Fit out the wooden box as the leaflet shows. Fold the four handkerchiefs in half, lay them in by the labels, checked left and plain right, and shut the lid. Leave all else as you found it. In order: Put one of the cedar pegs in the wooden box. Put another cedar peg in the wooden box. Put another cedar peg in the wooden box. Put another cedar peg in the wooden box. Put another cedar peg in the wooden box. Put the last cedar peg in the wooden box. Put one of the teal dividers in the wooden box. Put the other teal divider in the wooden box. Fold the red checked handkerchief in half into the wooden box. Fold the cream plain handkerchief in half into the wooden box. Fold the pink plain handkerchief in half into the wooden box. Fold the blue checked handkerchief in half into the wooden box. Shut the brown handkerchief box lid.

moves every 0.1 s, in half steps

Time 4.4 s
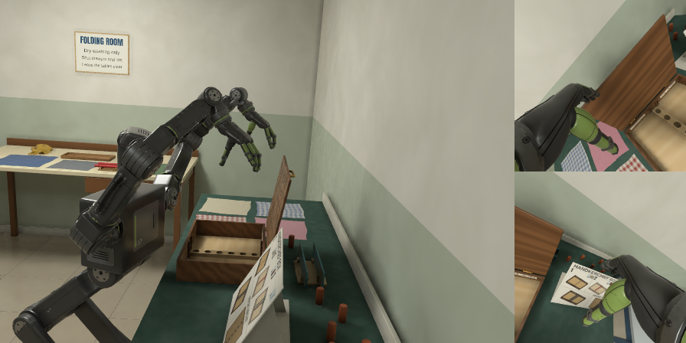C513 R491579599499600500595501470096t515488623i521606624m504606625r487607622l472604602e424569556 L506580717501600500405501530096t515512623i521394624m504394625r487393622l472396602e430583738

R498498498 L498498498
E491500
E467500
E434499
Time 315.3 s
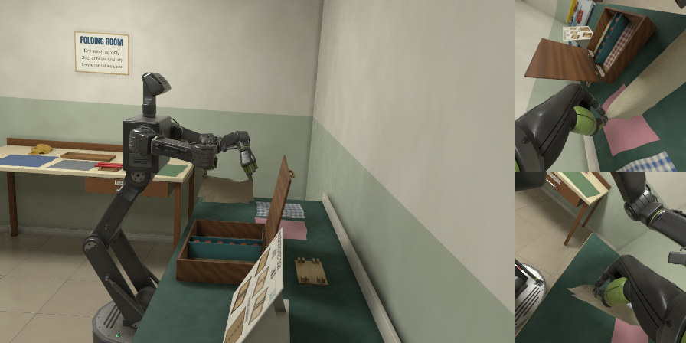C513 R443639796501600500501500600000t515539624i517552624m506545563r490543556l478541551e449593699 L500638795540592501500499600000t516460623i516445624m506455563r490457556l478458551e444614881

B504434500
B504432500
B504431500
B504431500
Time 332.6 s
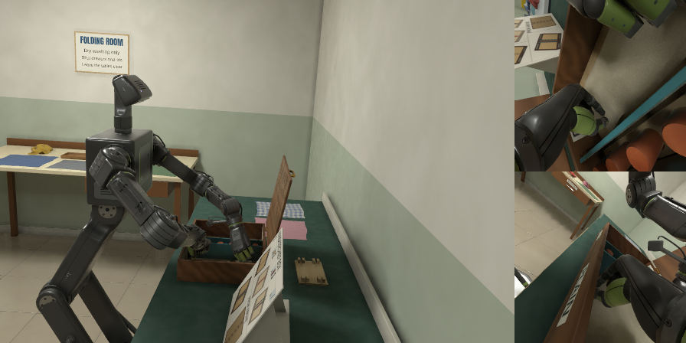C513 R450689660500596526500474596000t515536624i516556625m506544574r490540566l478539559e437619556 L501689664547585523501474597000t515463624i516444625m506457574r490460566l479461560e444635741

R500502504 L504500496
R502502504t501498500 L502498496
R502500504 L502498496i499497501
R502500504t500499500 L504500498
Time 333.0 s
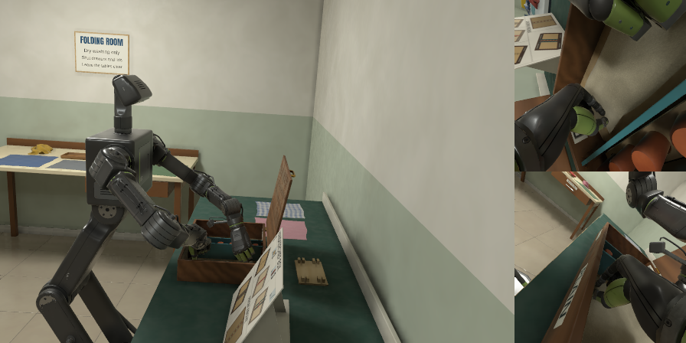C513 R450689660500597526500474597000t516535624i516556625m506544574r490540566l478539559e437619557 L501688662547585523501474597000t515463624i516444626m506457574r490460566l479461560e445635739

R502500506 L504500498
Rt499500500
Rt499501500
hold
Rt499501500
Rt499501501 Li499497500
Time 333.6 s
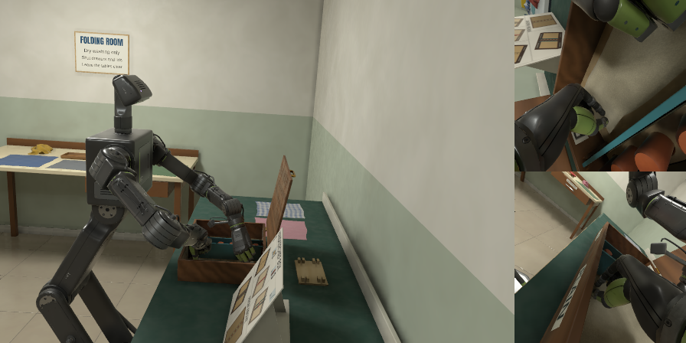C513 R451689661500597526500474597000t516536624i516556625m506544574r490540566l478539559e438620557 L502688662547585523501474597000t515463624i516444626m506457574r490460566l479461560e445635739

Rt499501501
hold
Rt499500500 L498498500i499497501
hold
Rt499499500
Rt499499500
hold
R498498502t499494500i499505500 L498498500t500504500i499492500
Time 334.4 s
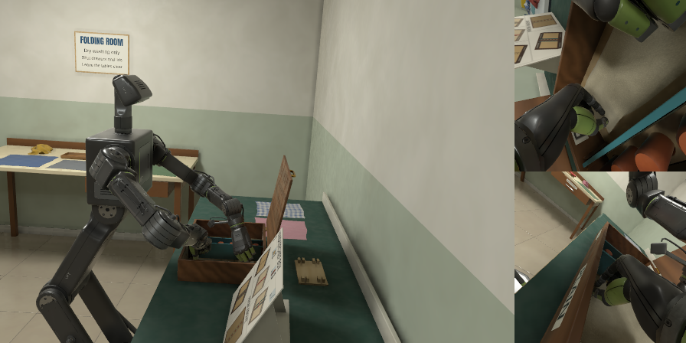C513 R451689661500597526500474597000t515538625i516556625m506544574r490540566l478539559e438620557 L502688662547585523500474597000t515463624i516443626m506457574r490460566l479461560e445635739

R498484500t499480500i499517500 L498484500t500516500i498479499
R498468500t499477499 L498468500t500516500i498476498
R496452498496500500500t501485499 L498450498496500500500i500487499
R492442496490500500500t501497500 L496440496490500502500i501500500
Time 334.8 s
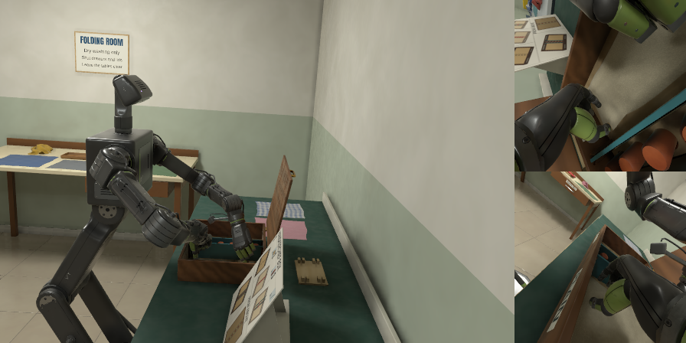C513 R451683660500597525500475597025t514518624i515572625m506544574r490540566l478539559e438617556 L502683661547586522501475597024t515478624i514421624m506457574r490460566l479461560e446633740

R488438494484500500500t501502500 L494436496484498506500
R486438494478500500500 L492436496478498508500i500504501
R486440494476500500500t500502500 L490436494476498510500
R486440496476500500500 L492438494478500508500
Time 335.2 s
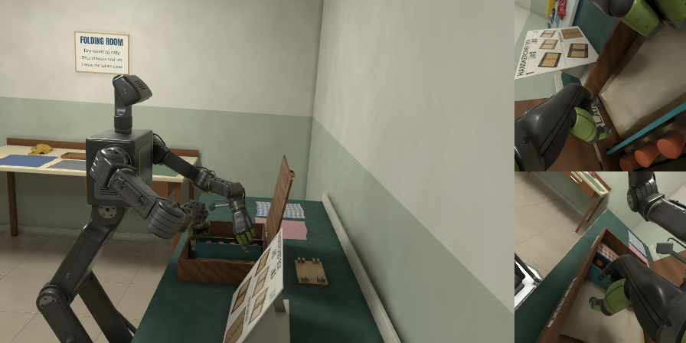C513 R449671658500599511500489599024t515520624i515573625m506544574r490540566l478539559e441610556 L500669660542590509500489599024t515480624i515426625m506457574r490460566l479461560e446630744

R488450496480500500500 L492450496482500506500
R492464496486500500500 L494464498486500506500
R494482498 L496480498
R496494500498500500500
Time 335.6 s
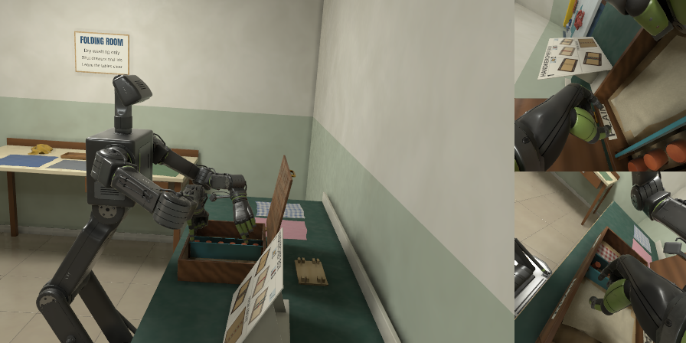C513 R447663657500600500500500600023t515520624i515573625m506544574r490540566l478539559e444605558 L499662659538593500501500600024t515480624i515426626m506457574r490460566l479461560e446629746

hold
hold
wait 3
L496500500
hold
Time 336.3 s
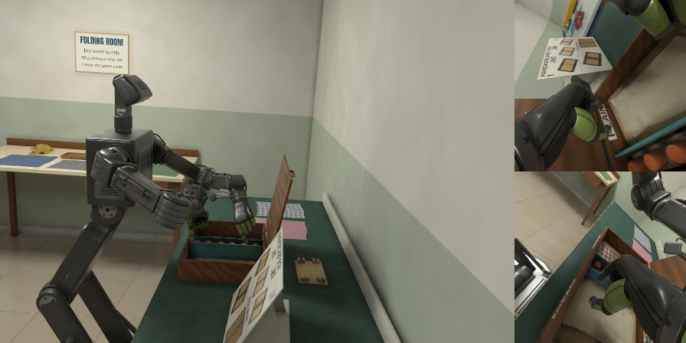C513 R447663657500600500501500600023t515520624i515573625m506544574r490540566l478539559e445605558 L499662658538593500501500600024t515480624i515426626m506457574r490460566l479461560e446629746

hold
hold
B500502500
B500507499
B500514498
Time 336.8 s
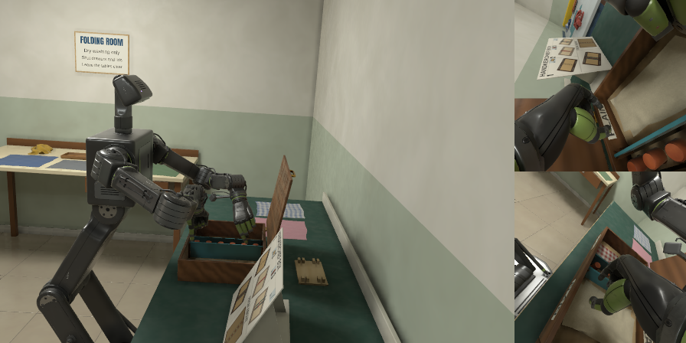C513 R447663658500600501501499600023t515520624i515573625m506544574r490540566l478539559e444605559 L499662659538593500501499600024t515480624i515426626m506457574r490460566l479461560e446629747

B500522498
L498498508498498500500 B499531497
B499538496
B500544495
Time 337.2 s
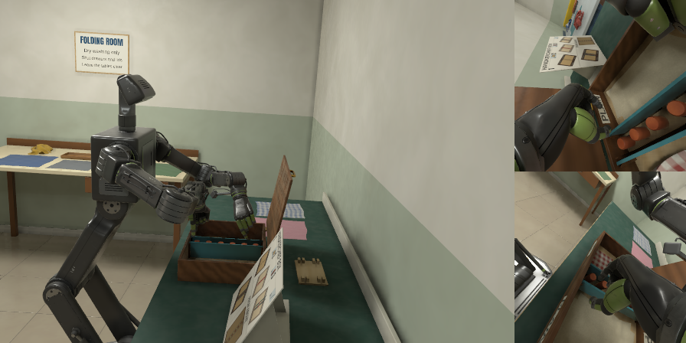C513 R447663672500600500502500600023t515520624i515573625m506544574r490540566l478539559e444605571 L499662673538593500501500600024t515480624i515426626m506457574r490460566l479461560e447629759

B500550494
B499555494
R498498502 B499559493
B500562493
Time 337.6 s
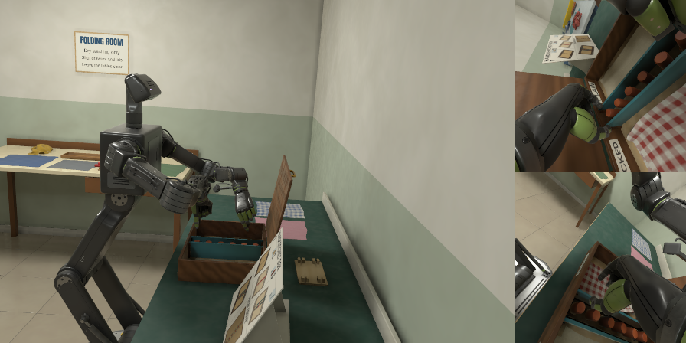C513 R447663695500600500504500600023t515520624i515573625m506544574r490540566l478539559e442605593 L499662694538593499503500600024t515480624i515426626m506457574r490460566l479461560e449629781

B500565493
L500498502 B499566493
B499566492
B499565492
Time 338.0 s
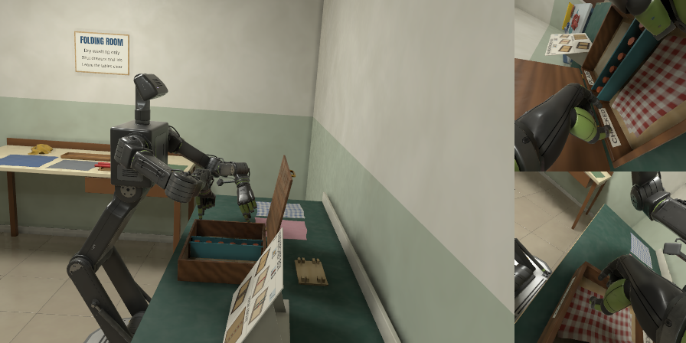C513 R448663722500600500506500600023t515520624i515573625m506544574r490540566l478539559e440605620 L500662721538593498505500600024t515480624i515426626m506457574r490460566l479461560e452629807

B500564493
B500561494
B500558494
B499553494
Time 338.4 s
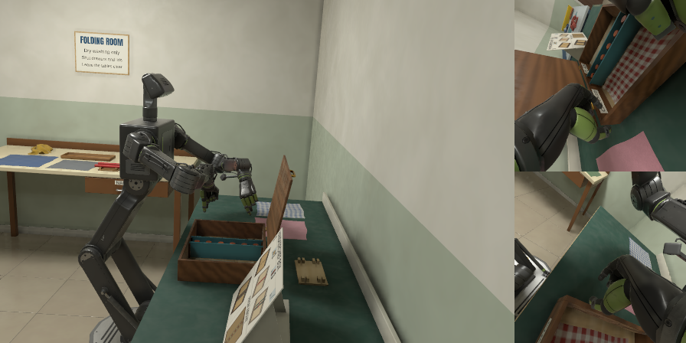C513 R450663747500600500508500600023t515520624i515573625m506544574r490540566l478539559e440605645 L502662744538593497507500600024t515480624i515426626m506457574r490460566l479461560e455629832

B499547494
B499541495
B500535496
B500527497
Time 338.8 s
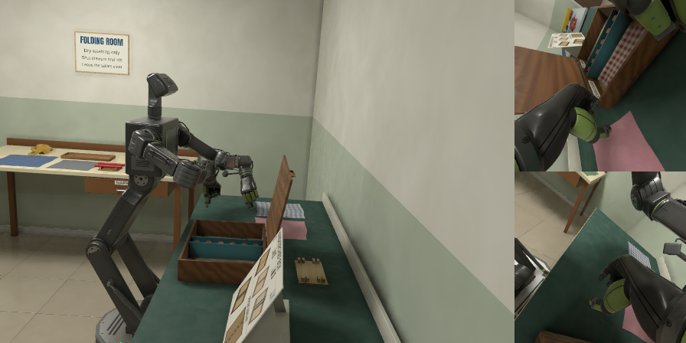C513 R450663763500600500509500600023t515520624i515573625m506544574r490540566l478539559e439605662 L503662760538593496509500600024t515480624i515426626m506457574r490460566l479461560e457629849

B500519498
B500511499
B501505499
B507505497
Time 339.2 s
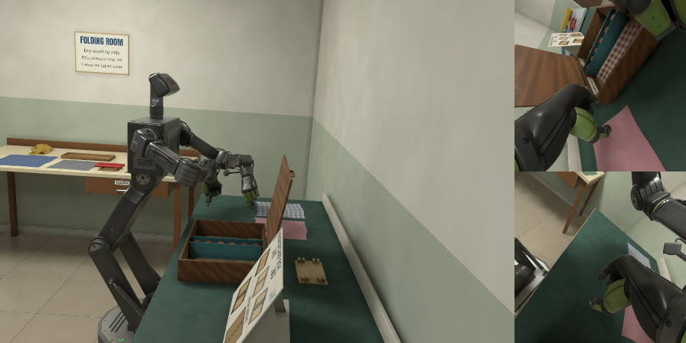C513 R451663766500600500510500600023t515520624i515573625m506544574r490540566l478539559e439605668 L503662763538593496509500600024t515480624i515426626m506457574r490460566l479461560e458629855

B518510493
B530517488
B539523485
B546527482
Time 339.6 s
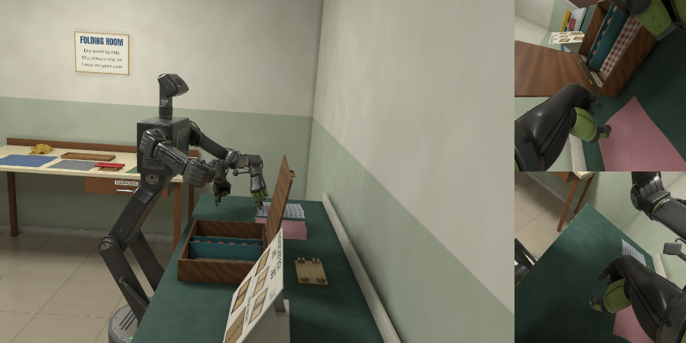C513 R465663770500600500513500599023t515520624i515573625m506544574r490540566l478539559e448605672 L517662765538592495513500599024t515480624i515426626m506457574r490460566l479461560e473629858

B550529481
B551529480
B548528481
B543525483
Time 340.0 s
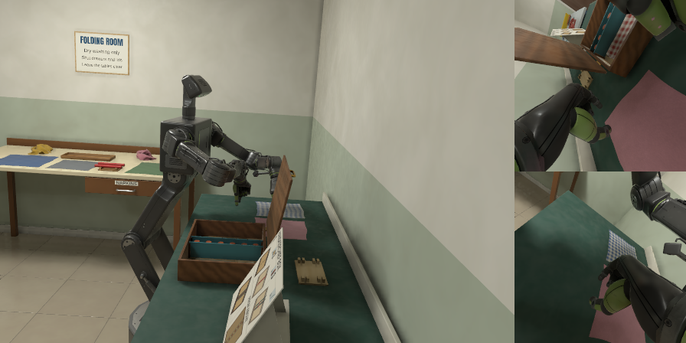C513 R488663775500600500519500598023t515520624i515573625m506544574r490540566l478539559e465605678 L539662767537593493519500598024t515480624i515426626m506457574r490460566l479461560e500629862

B536521486
B527515489
B515509494
hold
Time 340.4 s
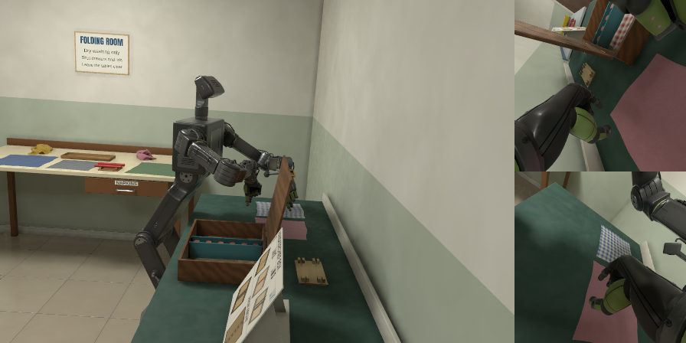C513 R498663777500600500522500598023t515520624i515573625m506544574r490540566l478539559e474605680 L550662768537593492521500598024t515480624i515426626m506457574r490460566l479461560e515629864

hold
hold
hold
hold
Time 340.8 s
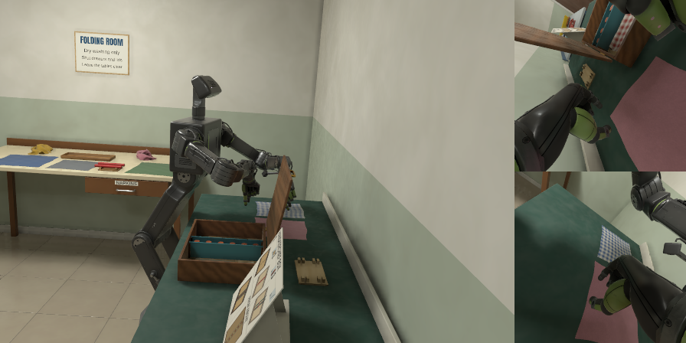C513 R497663776500600500522500598023t515520624i515573625m506544574r490540566l478539559e474605680 L548662767537593492521500598024t515480624i515426626m506457574r490460566l479461560e515629864

hold
hold
hold
hold
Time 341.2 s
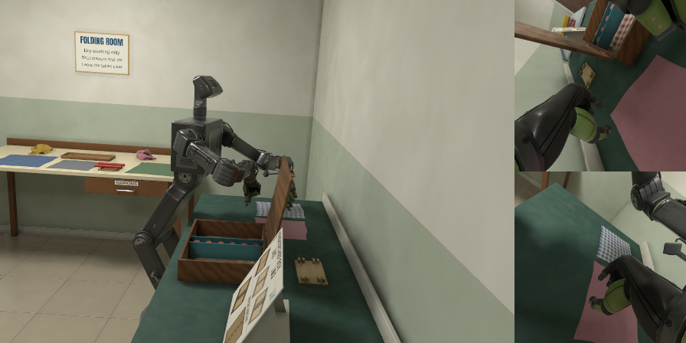C513 R497663777500600500522500598023t515520624i515573625m506544574r490540566l478539559e474605681 L549662767537593492521500598024t515480624i515426626m506457574r490460566l479461560e515629864

hold
R503506503500498498500t500499500i500501500 L507506505501498504500t500501500i500499500
R510514508499496494500 L519514510502496508500
R513522511498496492500i500501500 L526520517501496514500
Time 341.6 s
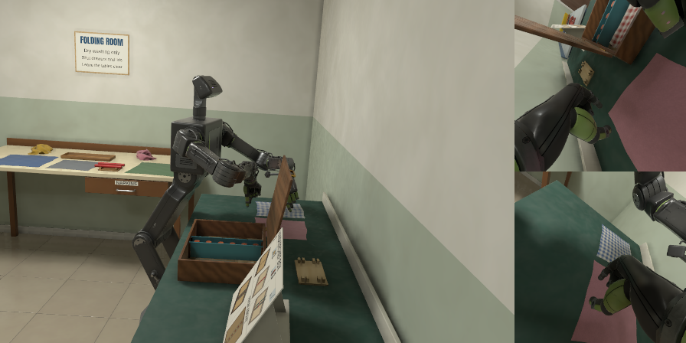C513 R499665778503600500520500598024t515520624i515574625m506544574r490540566l478539559e475606681 L551664768533594493520500598025t515480624i515425626m506457574r490460566l479461560e515629864

R515526513498494490500 L531524520502494516500i500501500
R516530515497494488500 L533526519502494516500i500501500
R517530513499494488500 L533528519502494516500
R515528513500494490500 L531528520504494516500
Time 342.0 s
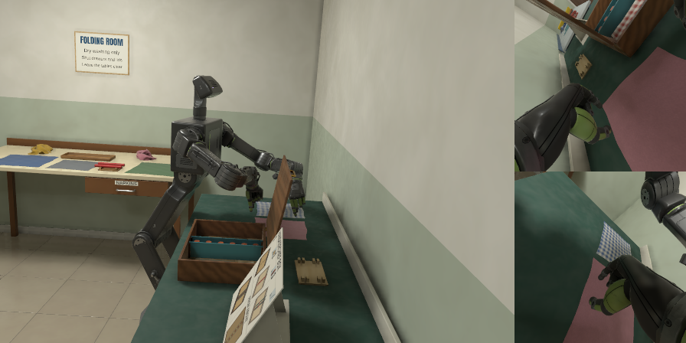C513 R503672780511599499516499599025t515520624i515574625m506544574r490540566l478539559e477610685 L558671773521598496515501599025t515481624i515426626m506457574r490460566l479461560e516629862

R517528513497492488500 L533528519504494516500
R517528513497492488500 L533526519502494516500
R515528513498494490500 L533528521502492516500
R515528513500494490500 L533528519504492516500
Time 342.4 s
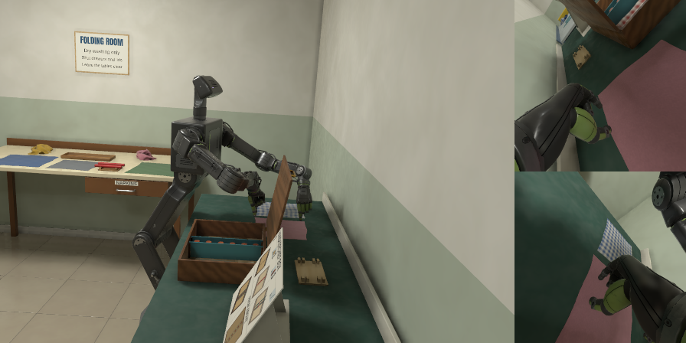C513 R507678783518598498510500599025t515520624i515574625m506544574r490540566l478539559e479614688 L565678777509600499510501600025t515481624i515426626m506457574r490460566l479461560e517629858

R515528513499494488500 L533526517504494516500
R512522510498496490500 L526518515503496512500
R508514506499496494500 L517512511502496508500
R503506503 L506506507501498504500
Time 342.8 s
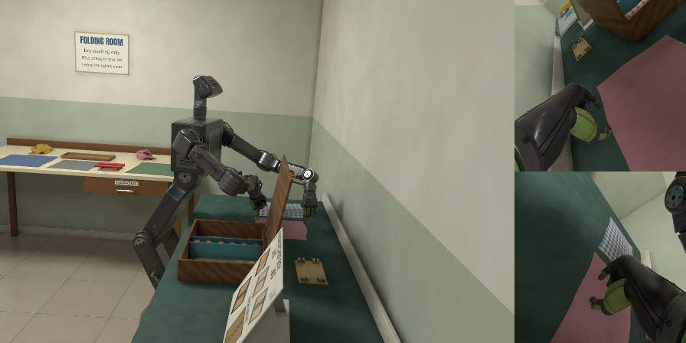C513 R510683785524597498507500600025t515520624i515574625m506544574r490540566l478539559e480617691 L570682780500600500507500600025t515481624i515426626m506457574r490460566l479461560e518627852

hold
L498498500
hold
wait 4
R498498498 L496496499
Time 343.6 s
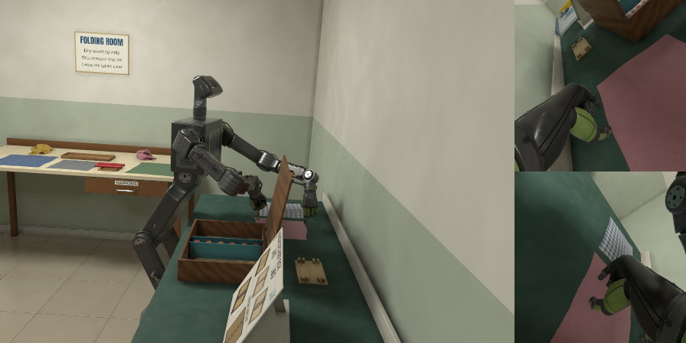C513 R510683785524597498507500600025t515520624i515574625m506544574r490540566l478539559e480617691 L571682780500600500507500600025t515481624i515426626m506457574r490460566l479461560e518627851

hold
L498496500
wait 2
R498510500 L496508501
R498520500 L496520501
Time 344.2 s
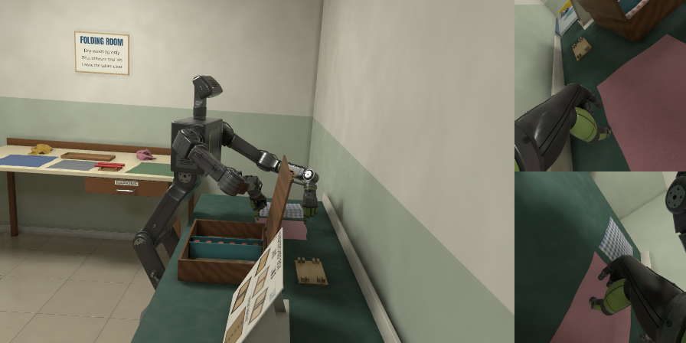C513 R510684785524597498507500600025t515520624i515574625m506544574r490540566l478539559e479617691 L570682780500600500507500600025t515481624i515426626m506457574r490460566l479461560e518627851

R498530500 L494532501
R500534500 L494534499
R498530500 L496530501
R498520500 L498520500
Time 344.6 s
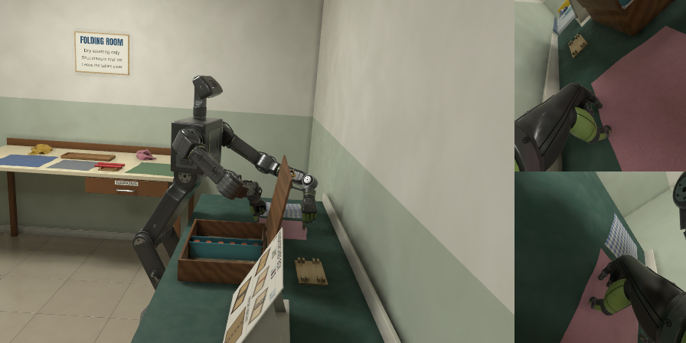C513 R511691784524597498507500600025t515520624i515574625m506544574r490540566l478539559e478621692 L570690780500600501507499600025t515481624i515426626m506457574r490460566l479461560e517630849

R496510501
R498502500
hold
hold
L498498500
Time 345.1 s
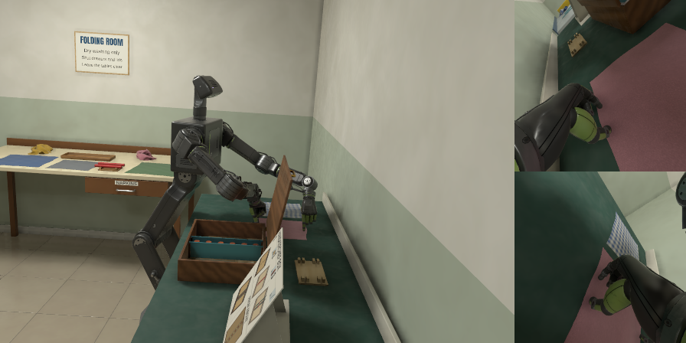C513 R510692785524597498507500600025t515520624i515574625m506544574r490540566l478539559e478622692 L570691780500600501507499600025t515481624i515426626m506457574r490460566l479461560e516630849

R500502500 L498502500
R500506500 L498504500
R498506500 L496506501
R500506500 L496506501
